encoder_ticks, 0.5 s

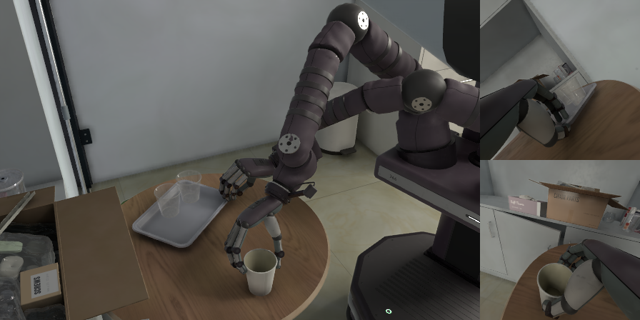R joints -2 40 5 93 62 -15 -46, 733 -112 770, 31 38 -87, 92 -35 17, 64, tips 15 0 140, 21 80 141, 4 77 141, -13 74 136, -28 77 120. L joints -53 81 6 65 54 -50 -53, 591 -407 726, 60 -23 -77, -71 28 -64, 8, tips 15 -29 139, 21 -51 141, 4 -53 141, -13 -49 136, -27 -48 121. Torso joints 368. Camera 1219 451 1528, -52 -66 -55, -78 63 -2
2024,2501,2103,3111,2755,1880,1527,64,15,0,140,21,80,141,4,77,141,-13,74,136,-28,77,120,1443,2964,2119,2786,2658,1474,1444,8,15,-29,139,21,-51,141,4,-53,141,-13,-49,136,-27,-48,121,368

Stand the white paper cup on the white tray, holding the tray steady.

1990,2483,2058,3105,2823,1908,1479,45,15,6,140,21,76,141,4,74,140,-13,73,136,-28,75,120,1444,2966,2119,2786,2659,1476,1444,0,16,-35,138,21,-46,139,4,-52,140,-13,-47,135,-27,-48,121,368
